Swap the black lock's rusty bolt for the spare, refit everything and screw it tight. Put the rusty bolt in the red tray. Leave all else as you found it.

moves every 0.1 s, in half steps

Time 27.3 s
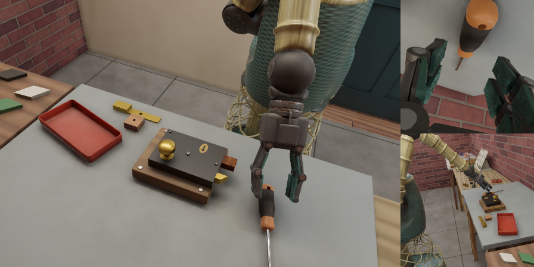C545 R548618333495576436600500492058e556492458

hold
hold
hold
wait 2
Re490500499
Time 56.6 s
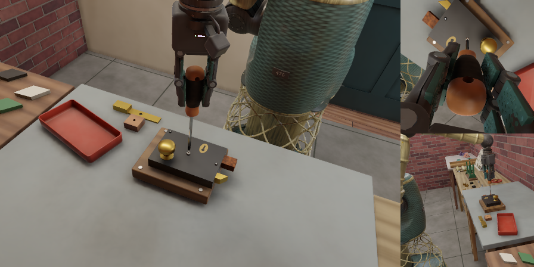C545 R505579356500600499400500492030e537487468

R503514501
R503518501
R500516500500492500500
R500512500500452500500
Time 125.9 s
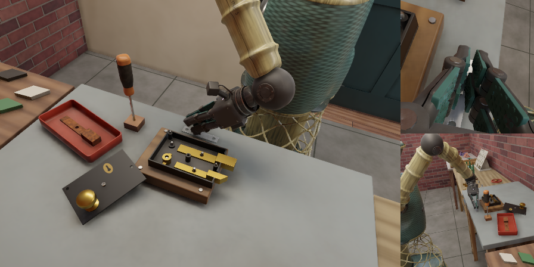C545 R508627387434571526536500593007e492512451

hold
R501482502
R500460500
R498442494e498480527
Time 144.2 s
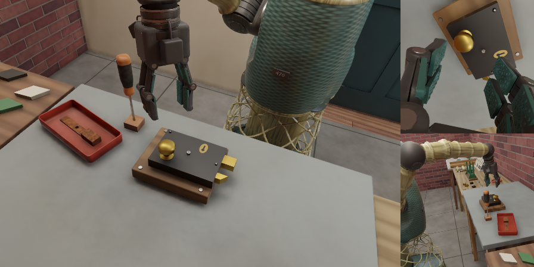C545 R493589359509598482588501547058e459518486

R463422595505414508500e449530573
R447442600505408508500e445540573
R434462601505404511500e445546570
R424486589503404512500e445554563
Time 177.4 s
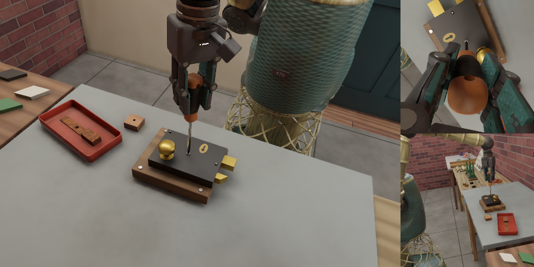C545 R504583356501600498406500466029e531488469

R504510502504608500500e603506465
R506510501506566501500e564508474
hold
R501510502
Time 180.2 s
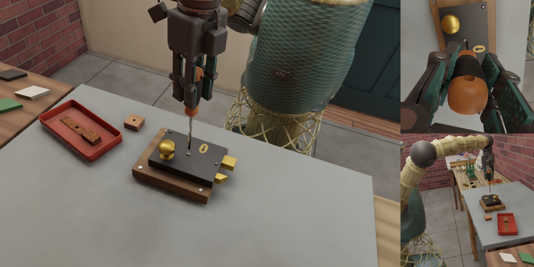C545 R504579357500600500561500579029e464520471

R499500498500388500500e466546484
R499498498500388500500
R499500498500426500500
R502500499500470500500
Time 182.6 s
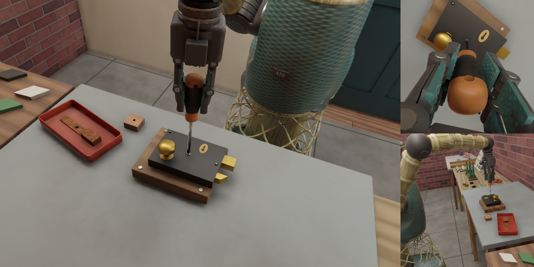C545 R505582356500600500600500504029e473511472

hold
hold
hold
R500504500500514500500
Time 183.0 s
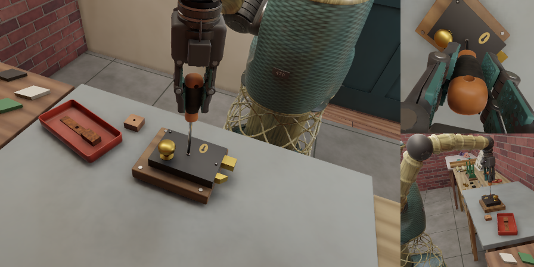C545 R505582356500600500600500509029e472512472

R500506500500526500500
R502506499500532500500
R502506499500534500500
R502506499500536500500
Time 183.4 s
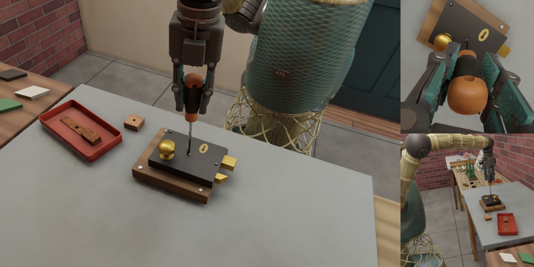C545 R504582356500600500599500489029e475509473

R502506499500536500500e517490501
R500500500500496500500
hold
hold
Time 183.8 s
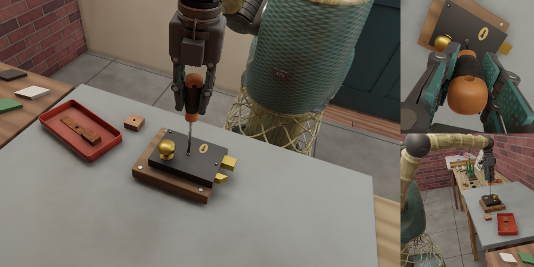C545 R504582356501600500599500485029e476509473

hold
hold
R502490499
R501480502500502500500
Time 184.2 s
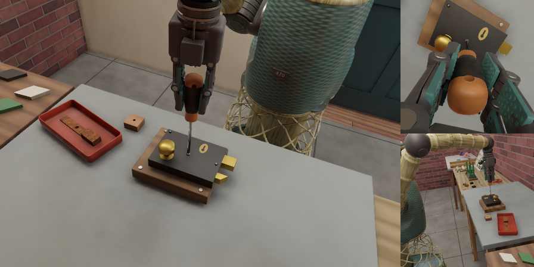C545 R504582356500600500599500485029e476509473

R499472513500516500500
R496468527500534500500
R487470546498558501500e517462553
R477476564498580501500e522454571
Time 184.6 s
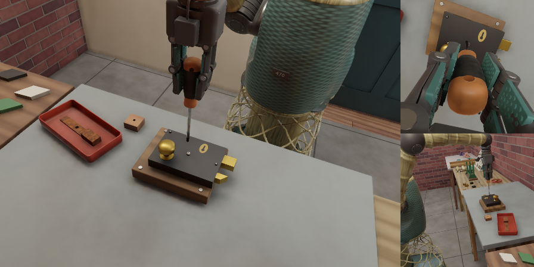C545 R503576362500600499592500461029e479503480

R464484573498590501500e527454580
R454492572500592500500e532458577
R444502569501592502500e533462567
R437510564501594502500e537466557
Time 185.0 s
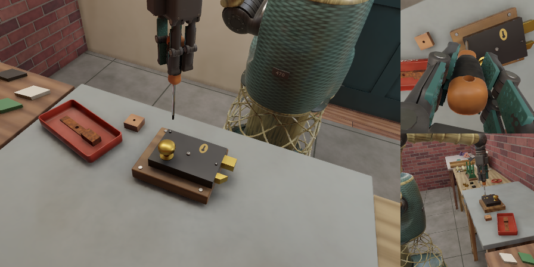C545 R493575377499600499547499412029e485494496

R431522556501592502500e539472542
R429532548501590502500e539476525
R429546533502590503500e540480503
R432552524502588503500e537484484
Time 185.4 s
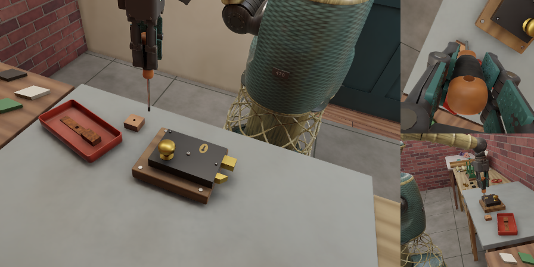C545 R478582388498600500480500402029e493489502

R451542512502564503500
R471528507501538502500
R488514503499518503500
hold
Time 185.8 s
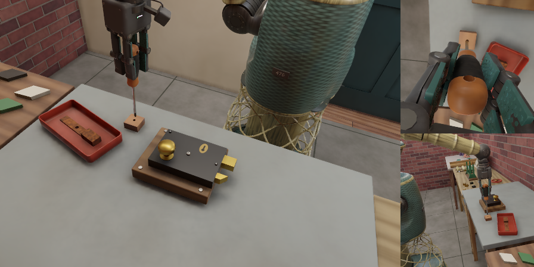C545 R470588390497600502449500414029e497488498

R502498499500500500500
hold
hold
R502502499
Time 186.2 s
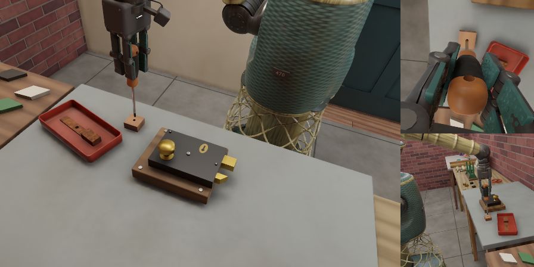C545 R470589389497600502448500414029e497488498

R502506499
R499510498
R499510498
R500508500
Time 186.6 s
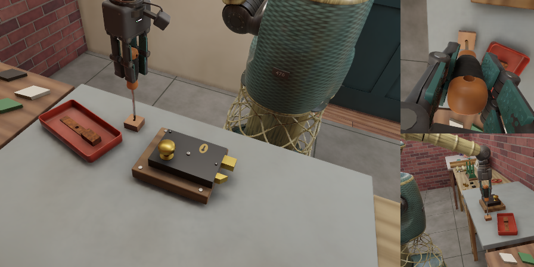C545 R470591389497600502449500414029e497488497

R501508502
R501510502
R498512501
R500512500
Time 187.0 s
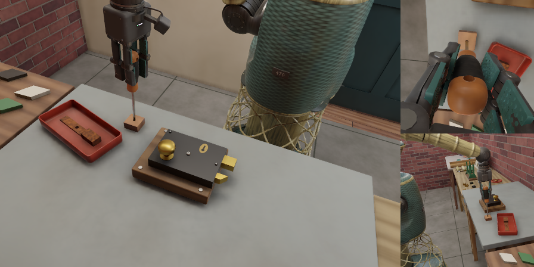C545 R470593389496600502449500414029e497488497

R500510500
R500510500
R502510499
R502512499e490504499
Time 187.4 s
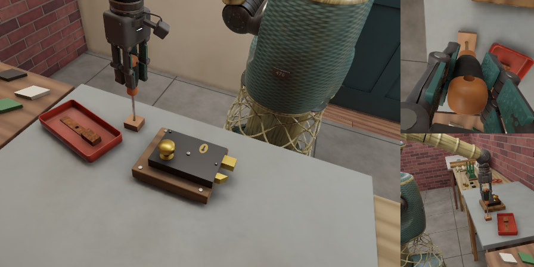C545 R469595389496600502449500414029e497489496

R501512502
R501510502
R500498500500500500500
hold
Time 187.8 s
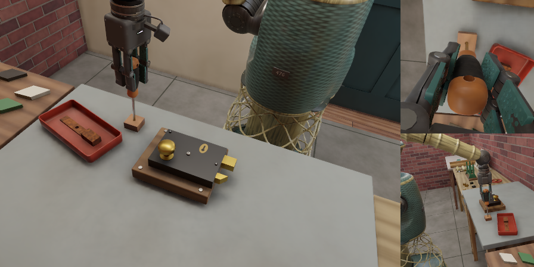C545 R470596390496600502448499414029e496489496

hold
hold
hold
hold
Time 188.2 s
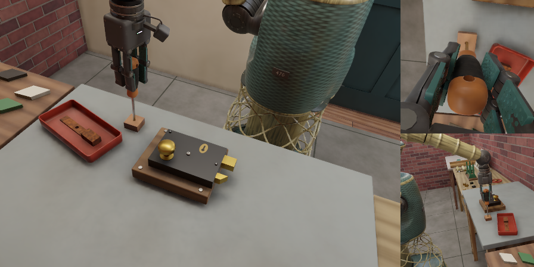C545 R469596389496600502448500414029e496489495

R503500501500500500526
hold
hold
hold
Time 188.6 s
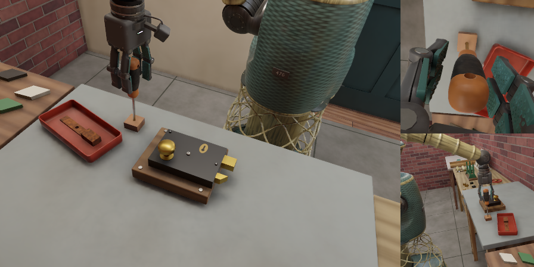C545 R470596390496600502448500414056e496489496

hold
R500500500
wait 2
R498498501492500488500
R495498503485500476500
R490500506480500465500
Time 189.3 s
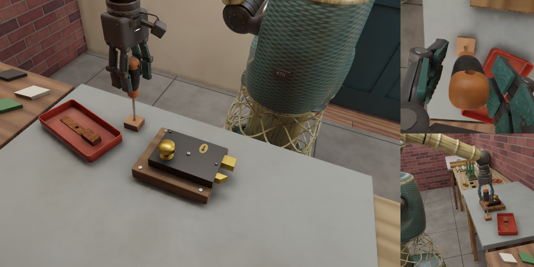C545 R469596390504600497448500414056e489491500

R492500505477500460500e385558573
R492500503475500457500
R490498506472500456500
R490498506472500456500
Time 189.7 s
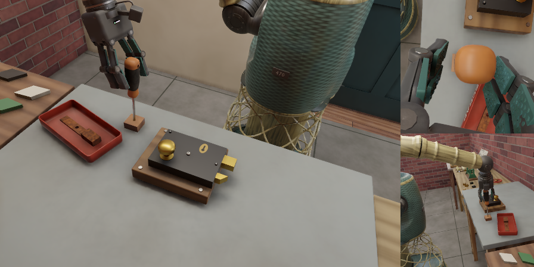C545 R467596391534592480448500414056e466505516

R492498505474500455500
R493498504478500462500
R495498503485500472500e439572541
R498498501490500485500
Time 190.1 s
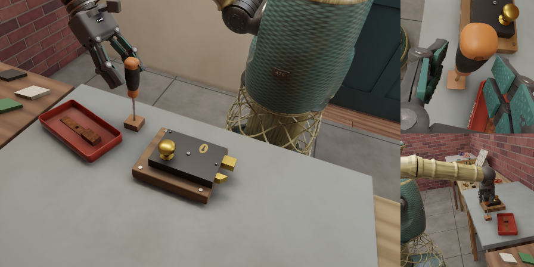C545 R465596392557575466448500414056e449522527

hold
hold
hold
R503500501
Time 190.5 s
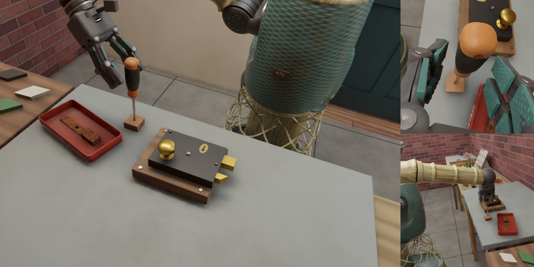C545 R465595392558573465448500414056e447524528

R503500501500500500460
R504500500500500500460
R506500498500500500460
R504500500500500500460
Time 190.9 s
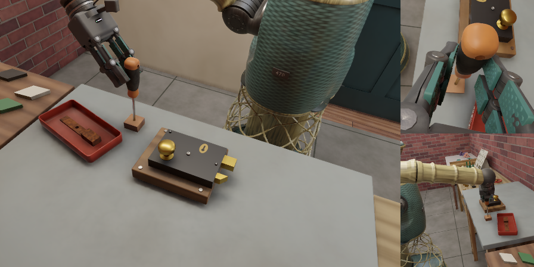C545 R465596392558573465448500414033e447524528

hold
hold
hold
hold
R498498504497500495500
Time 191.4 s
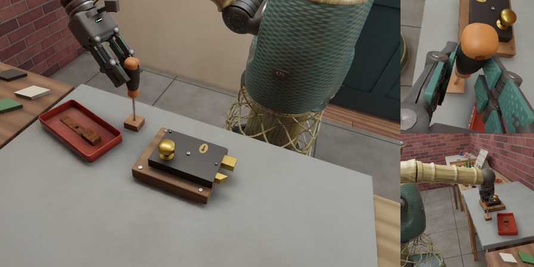C545 R465596392558573464448500414032e447524529

R494494506496500490500
R493484504
R498474501498500497500
R504464500
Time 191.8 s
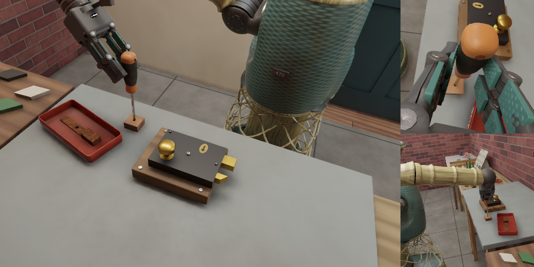C545 R464592393561570463448500415032e445526531

R506458498501498502500
R512460492506488510500
R524468482512476523500e535454442
R551476465517458546500e531460407
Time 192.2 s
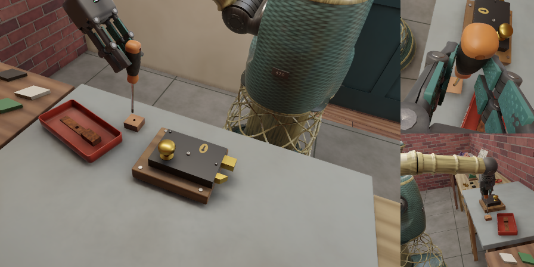C545 R467585391558576471456500410032e451520525

R571484452520444561500e522478382
R579492442517440567500e522490375
R585496436509438566500e550472378
R594498431499438562500e582448391
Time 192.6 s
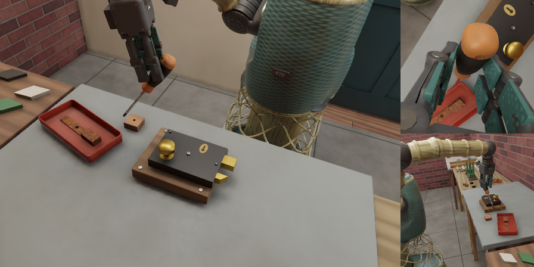C545 R485583378517599500504500400032e458514500

R601502428493440559500e600438403
R603510427487440554500e598446419
R600518427484440546500e588458430
R596526427480442539500e577470439
